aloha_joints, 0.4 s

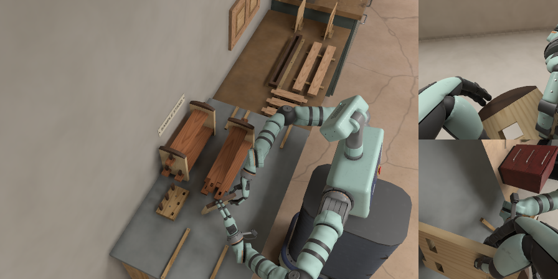R joints 108 8 -68 74 94 -54 -58, 483 288 954, 68 44 -58, -69 64 -33, 10, tips 13 29 104, 17 51 105, 3 52 105. L joints 9 95 -29 112 53 82 -3, 493 356 991, 76 -65 -1, -17 -17 -97, 71, tips 1 7 102, 18 -76 106, 4 -77 105. Torso joints 153. Base. Camera 209 999 2363, 27 -54 -80, -91 -42 -3
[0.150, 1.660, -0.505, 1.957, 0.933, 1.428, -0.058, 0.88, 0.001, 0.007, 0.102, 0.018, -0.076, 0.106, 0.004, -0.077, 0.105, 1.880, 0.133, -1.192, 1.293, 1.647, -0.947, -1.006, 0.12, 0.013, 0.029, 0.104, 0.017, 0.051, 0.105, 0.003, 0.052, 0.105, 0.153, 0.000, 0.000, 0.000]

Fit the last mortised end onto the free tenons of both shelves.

[0.137, 1.660, -0.501, 1.946, 0.897, 1.451, -0.074, 0.76, 0.012, -0.002, 0.104, 0.018, -0.076, 0.106, 0.004, -0.077, 0.105, 1.880, 0.134, -1.194, 1.297, 1.641, -0.945, -0.999, 0.00, 0.020, 0.061, 0.086, 0.017, 0.027, 0.094, 0.004, 0.039, 0.099, 0.153, 0.000, 0.000, 0.000]
